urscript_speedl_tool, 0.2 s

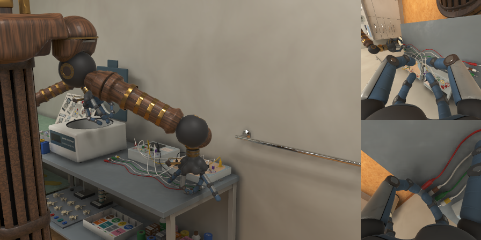R 46 743 1626, -1 100 -1, 69 1 72, 12, tips 0 -16 163, 146 0 158, 0 16 163, -146 0 158. L -400 477 1976, 51 71 -48, -85 50 -17, 45, tips 0 32 179, 32 0 179, 0 -32 179, -32 0 179. Base. Camera 755, 0 24 97, 100 1 0

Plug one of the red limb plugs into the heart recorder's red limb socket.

speedl(in_tool([-0.001, 0.002, 0.024, 0.00, 0.00, 0.00]), a=5) # right
rq_move(239) # right
set_thumb([0.000, 0.000, 0.000]) # right
set_index([0.000, 0.000, 0.000]) # right
set_middle([0.000, 0.000, 0.000]) # right
set_ring([0.000, 0.000, 0.000]) # right
speedl(in_tool([0.000, 0.000, 0.000, 0.00, 0.00, 0.00]), a=5) # left
rq_move(197) # left
set_thumb([0.000, 0.000, 0.000]) # left
set_index([0.000, 0.000, 0.000]) # left
set_middle([0.000, 0.000, 0.000]) # left
set_ring([0.000, 0.000, 0.000]) # left
set_base([0.000, 0.000, 0.00])
